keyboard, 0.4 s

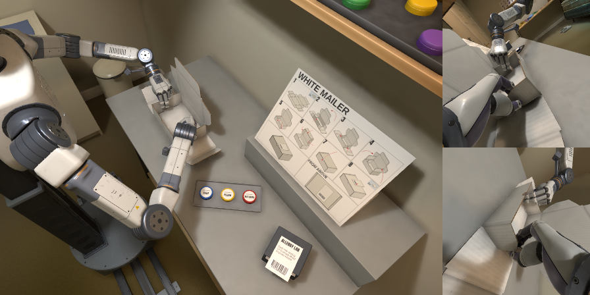R -115 959 723, 39 88 26, -54 0 84, 7, tips 14 36 125, 24 58 126, 6 58 125, -10 43 56, -22 42 51. L -263 966 900, 14 95 -27, -53 30 79, 0, tips 17 -44 124, 24 -57 125, 7 -56 127, -10 -43 56, -22 -42 51. Base. Camera 997, 0 82 57, 100 0 0

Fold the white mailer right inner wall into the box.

R> a5 r50 s17 k1 j5 z36 thumb 0 -11 0 index -1 12 0 middle 0 11 1 ring 0 -2 7 little 1 -2 7
